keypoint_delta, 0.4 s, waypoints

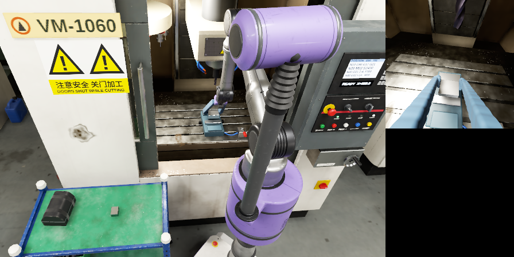R 186 1162 1578, -7 77 64, 99 0 10, 79. Camera 2137, 2 65 76, 100 -3 0

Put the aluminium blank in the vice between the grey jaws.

R494518514527499505480499498
